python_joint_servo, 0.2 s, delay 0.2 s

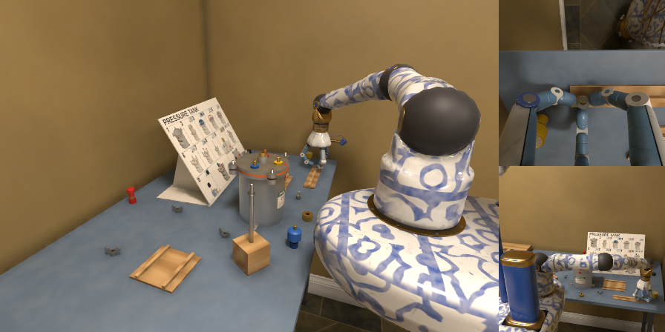R joints -88 -82 -122 58 -64 68 -99, 288 -565 13, 1 0 -100, 54 84 1, 22, tips 0 -18 133, 16 10 133, -17 10 132. Torso joints 583. Base. Camera 201 533 453, 30 -88 -38, -95 -32 0
arm.servo_j([-1.535, -1.432, -2.131, 1.007, -1.118, 1.184, -1.736])
arm.gripper.move(0.022)
arm.move_thumb(0.000, -0.018, 0.133)
arm.move_index(0.016, 0.010, 0.133)
arm.move_middle(-0.017, 0.010, 0.132)
torso.move(0.583)
base.move(0.000, 0.000, 0.000)

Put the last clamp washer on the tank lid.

arm.servo_j([-1.535, -1.433, -2.131, 1.006, -1.118, 1.184, -1.737])
arm.gripper.move(0.014)
arm.move_thumb(0.000, -0.017, 0.133)
arm.move_index(0.013, 0.008, 0.133)
arm.move_middle(-0.013, 0.008, 0.133)
